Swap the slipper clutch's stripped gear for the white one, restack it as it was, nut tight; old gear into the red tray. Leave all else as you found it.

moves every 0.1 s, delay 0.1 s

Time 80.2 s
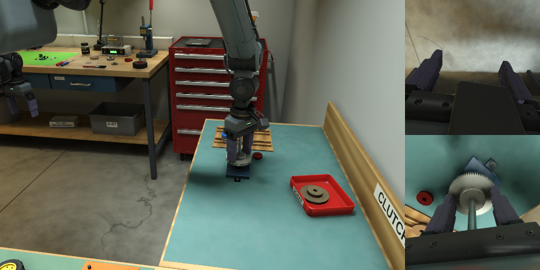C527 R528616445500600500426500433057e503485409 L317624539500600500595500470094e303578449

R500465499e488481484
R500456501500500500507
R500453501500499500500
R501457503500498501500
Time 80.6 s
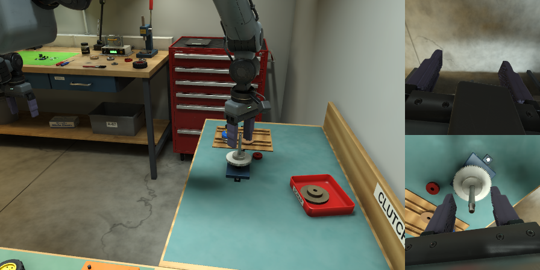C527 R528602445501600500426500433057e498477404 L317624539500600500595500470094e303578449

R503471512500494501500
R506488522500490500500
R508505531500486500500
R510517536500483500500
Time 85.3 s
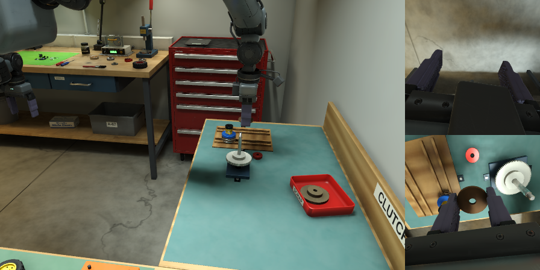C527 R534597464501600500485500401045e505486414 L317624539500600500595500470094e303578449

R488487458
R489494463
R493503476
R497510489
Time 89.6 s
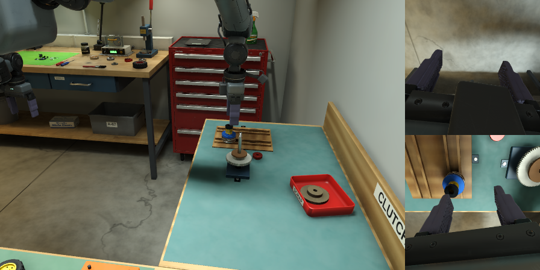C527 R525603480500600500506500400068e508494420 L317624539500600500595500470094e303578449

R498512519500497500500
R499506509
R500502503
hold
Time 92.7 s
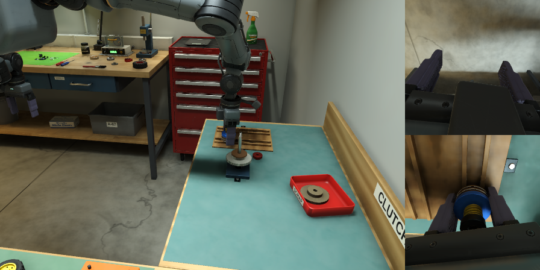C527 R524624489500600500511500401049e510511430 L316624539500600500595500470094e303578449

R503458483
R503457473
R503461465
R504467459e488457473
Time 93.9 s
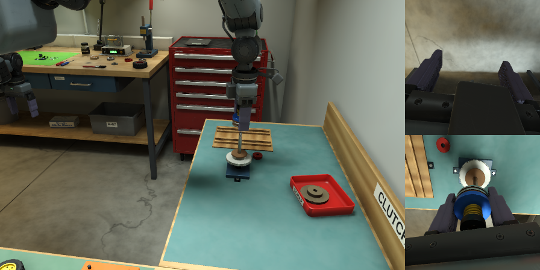C527 R529594445500600500511500401049e496470405 L317624538500600500595500470094e303578449

hold
R501499500
hold
hold
R501502500
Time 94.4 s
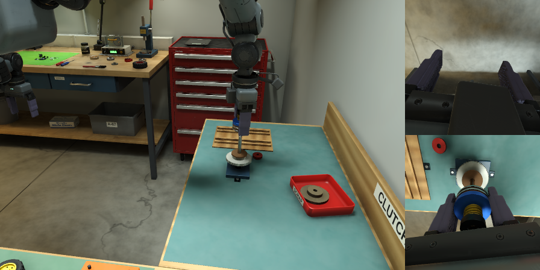C527 R529595445500600500511500401049e497470406 L317624539500600500595500470094e303578449

R501505500
R500508500
R499510500
R500511500
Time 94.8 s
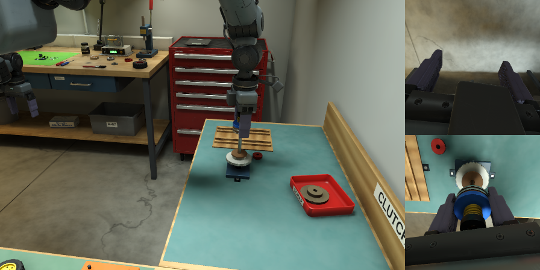C527 R529598445500600500511500401049e498472407 L317624539500600500595500470094e303578449

R500512500500500499500
R500516500
R500521500
R501522500
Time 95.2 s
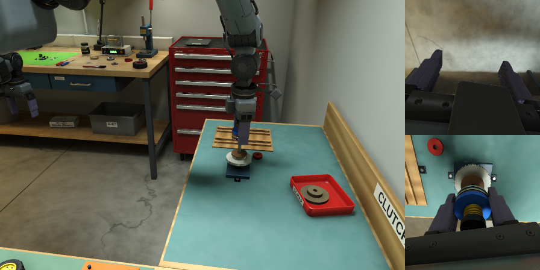C527 R529605445500600500511500401049e501477409 L317624539500600500595500470094e303578449

R501521500
R500517500
R500514500500500500518
hold
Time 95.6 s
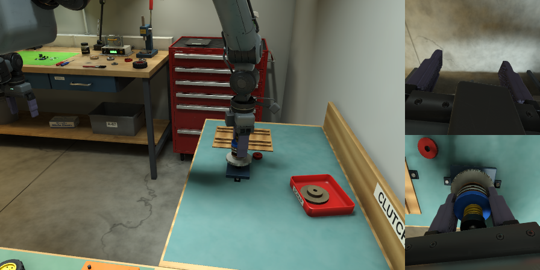C527 R529614445500600500511500401049e503483412 L317624539500600500595500470094e303578449

R500502500
hold
R500500500
hold
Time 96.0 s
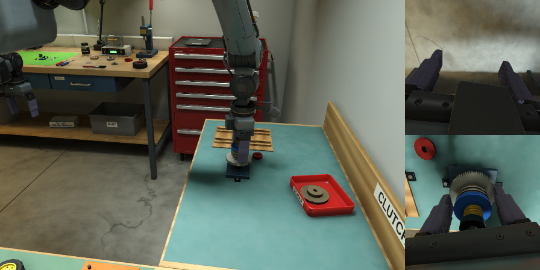C527 R529615445500600500511500401067e504483412 L317624539500600500595500470094e303578449

hold
hold
R500490500
R500478500
R501466500e488479486
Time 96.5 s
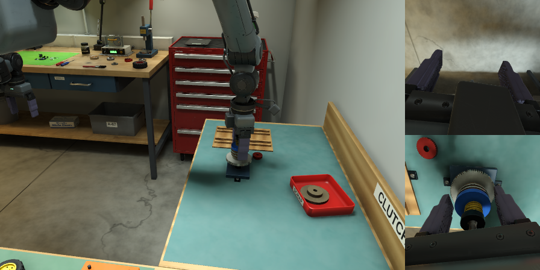C527 R529612445500600500511500401067e503482411 L317624539500600500595500470094e303578449

R500457500500500500477
R500456500500499500500
R502463502
R508479508500496501500
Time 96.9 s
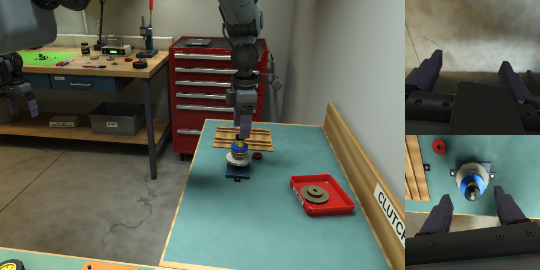C527 R529592446501600500511500401067e495469405 L317624539500600500595500470094e303578449

R514497515500493501500
R519515520500491500500
R522528523500490500500
R522536523500490499500
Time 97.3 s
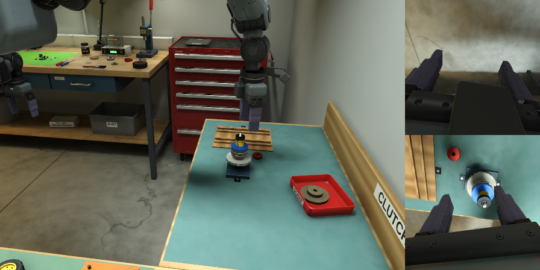C527 R536595452500600500523500403067e499473409 L317624539500600500595500470094e303578449

R521540522500491499500
R517542518500492499500
R514540514500493499500
R509531508
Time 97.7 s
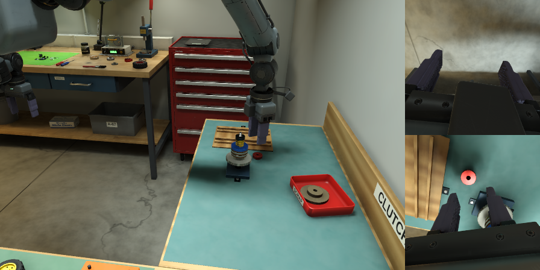C527 R544613461500600500536500407044e507491419 L317624539500600500595500470094e303578449

R505521504500498499500
R502510501
R500503500500500500500
R500500500
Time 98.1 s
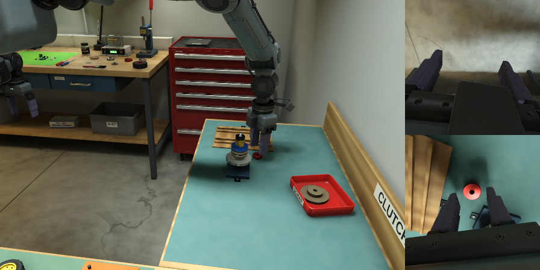C527 R546621463500600500538500408044e509500423 L317624539500600500595500470094e303578449

hold
R500501501
R500509500
R500518500
R500519500
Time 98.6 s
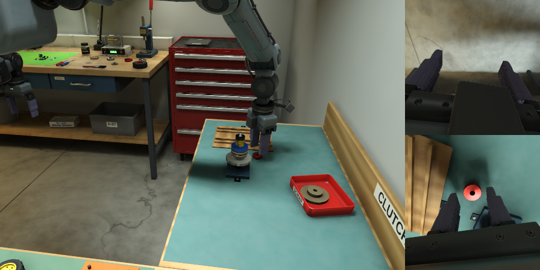C527 R546622463500600500538500408044e509501423 L317624539500600500595500470094e303578449

R500515500
R501508499
hold
R500500500
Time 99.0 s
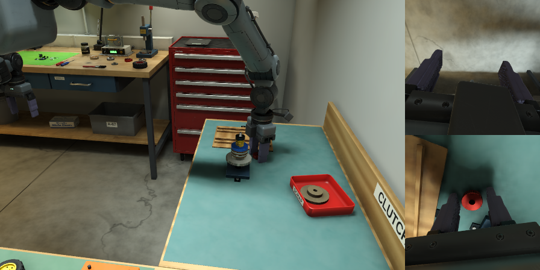C527 R546629463500600500538500408044e509506425 L317624539500600500595500470094e303578449

R500500501500500500460
R500500500500500500460
R500500500500500500460
hold
hold
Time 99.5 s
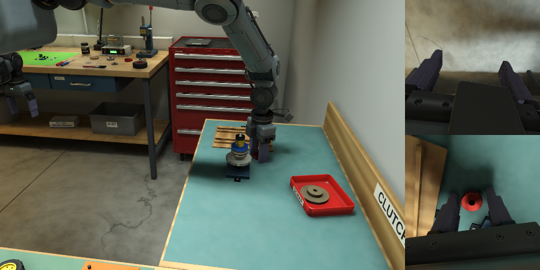C527 R546629463500600500538500408039e509506425 L317624539500600500595500470094e303578449

R500499500500500500468
hold
hold
hold
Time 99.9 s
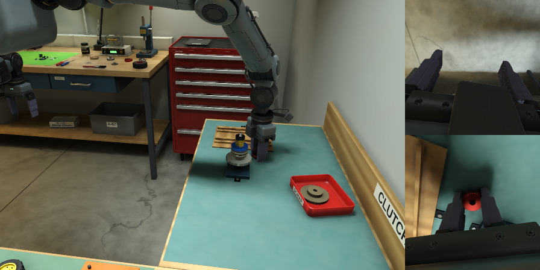C527 R546629463500600500538500408029e509506425 L317624539500600500595500470094e303578449

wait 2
R500492500
R500482500
R499470499500499500500
R497462497500497500500
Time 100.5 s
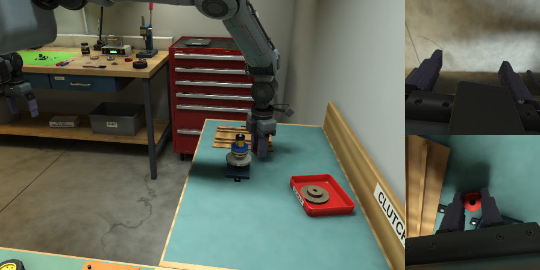C527 R546623463500600500538500408029e509503424 L317624539500600500595500470094e303578449

R494458493500494500500
R490458490500491501500
R486461486500489501500e488464480
R483465483500486500500
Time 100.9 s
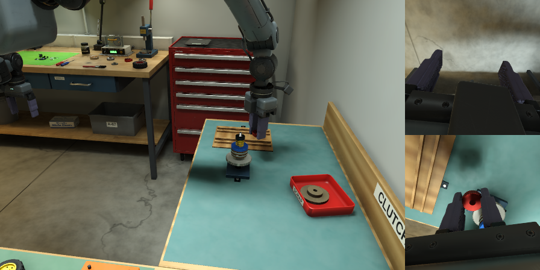C527 R543605459500600500548500412029e507487418 L317624539500600500595500470094e303578449

R481472482500484500500
R481479482500484501500
R481485482500484501500
R482491482500485500500
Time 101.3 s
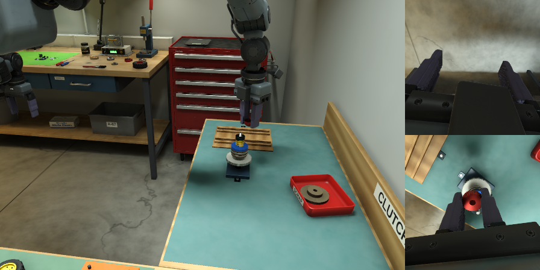C527 R534593451500600500568500426029e500473410 L317624539500600500595500470094e303578449

R486498485500488500500
R490504489500491501500
R494504495500495500500
R498501499500498500500
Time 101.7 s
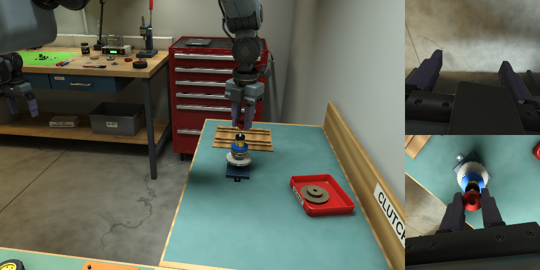C527 R528593445500600500580500439029e496466408 L317624539500600500595500470094e303578449

hold
hold
R500502500
R500505500
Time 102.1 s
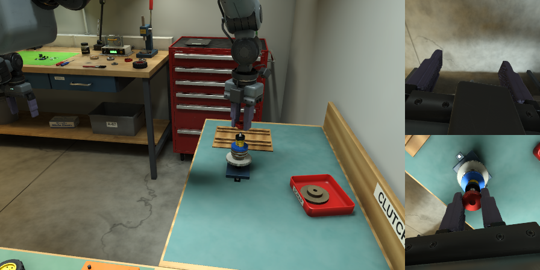C527 R528593445500600500580500440029e496466408 L317624539500600500595500470094e303578449

R500508500
R500509500
R500509500
R501508500
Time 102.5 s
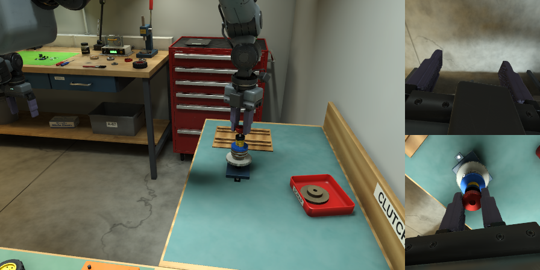C527 R528597445500600500580500440029e498469409 L317624539500600500595500470094e303578449

R501505500
hold
hold
R500501501500523500500
R500501500500545500500
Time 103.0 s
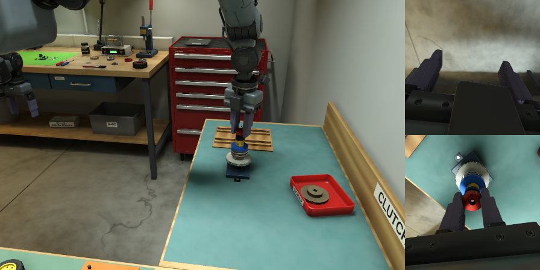C527 R528598445500600500577500436029e498470409 L317624539500600500595500470094e303578449

R500501500500551500500
R500501500500552500500e499509491
R500501500500552500500
R500501500500552500500
